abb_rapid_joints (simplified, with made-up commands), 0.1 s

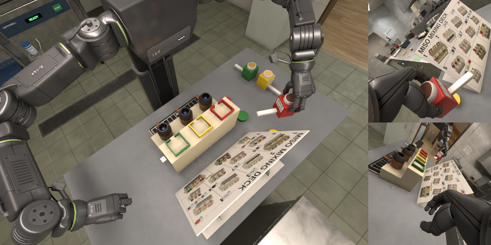R joints 83 83 -91 82 127 -72 -80, 448 -449 201, 0 0 -100, 34 94 0, 22, tips 13 22 104, 20 57 105, 6 56 105, -9 34 55, -18 33 50. L joints 76 57 -79 109 68 -57 24, 545 189 217, 0 1 -100, -87 50 0, 50, tips 13 -8 104, 20 -71 105, 5 -71 105, -9 -35 48, -18 -34 43. Torso joints 751. Base. Camera 626 -273 750, -43 22 -88, 62 78 -10
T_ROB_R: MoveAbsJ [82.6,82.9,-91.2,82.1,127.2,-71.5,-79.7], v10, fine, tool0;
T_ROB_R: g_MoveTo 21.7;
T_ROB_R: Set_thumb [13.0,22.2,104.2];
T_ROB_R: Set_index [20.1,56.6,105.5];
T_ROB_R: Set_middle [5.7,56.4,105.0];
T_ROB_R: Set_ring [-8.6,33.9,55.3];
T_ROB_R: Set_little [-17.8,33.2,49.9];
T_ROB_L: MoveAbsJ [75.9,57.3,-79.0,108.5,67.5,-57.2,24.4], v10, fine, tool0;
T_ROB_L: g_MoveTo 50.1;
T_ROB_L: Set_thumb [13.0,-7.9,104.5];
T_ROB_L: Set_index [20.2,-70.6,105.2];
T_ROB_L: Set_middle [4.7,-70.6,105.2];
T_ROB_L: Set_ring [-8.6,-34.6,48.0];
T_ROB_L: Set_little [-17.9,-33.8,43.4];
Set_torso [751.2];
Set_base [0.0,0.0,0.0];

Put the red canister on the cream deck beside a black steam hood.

T_ROB_R: MoveAbsJ [82.7,82.9,-91.1,82.1,127.2,-71.7,-79.6], v10, fine, tool0;
T_ROB_R: g_MoveTo 21.8;
T_ROB_R: Set_thumb [12.9,22.3,104.2];
T_ROB_R: Set_index [20.0,57.3,105.5];
T_ROB_R: Set_middle [5.7,56.3,105.0];
T_ROB_R: Set_ring [-8.7,34.0,55.0];
T_ROB_R: Set_little [-18.3,33.2,49.4];
T_ROB_L: MoveAbsJ [80.8,51.1,-78.2,108.6,85.8,-58.7,-0.4], v400, fine, tool0;
T_ROB_L: g_MoveTo 35.4;
T_ROB_L: Set_thumb [15.5,-39.7,97.2];
T_ROB_L: Set_index [19.0,-53.8,103.2];
T_ROB_L: Set_middle [4.4,-55.0,101.9];
T_ROB_L: Set_ring [-8.6,-35.4,47.2];
T_ROB_L: Set_little [-17.8,-34.5,43.4];
Set_torso [750.1];
